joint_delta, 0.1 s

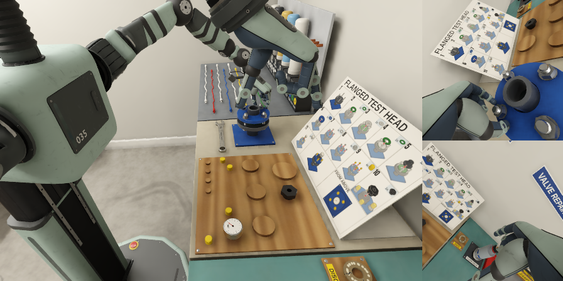R joints 150 21 64 95 71 -20 -18, 509 -104 427, -1 0 -100, 100 1 -1, 61, tips 13 -11 103, 13 89 104, 5 37 62, -9 34 56. L joints 126 47 -12 73 -24 -28 -62, 531 479 114, 0 0 -100, -89 46 0, 21, tips 12 -16 104, 13 -63 105, 5 -36 63, -8 -34 56. Torso joints 738. Base. Camera 464 -390 573, -14 79 -59, 99 13 -6

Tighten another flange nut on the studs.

R500500500499500500500499t500500500i500499501m500500500r500500500 L499500500500500501500496t500496500i500504500m500500500r500500500 B500500500
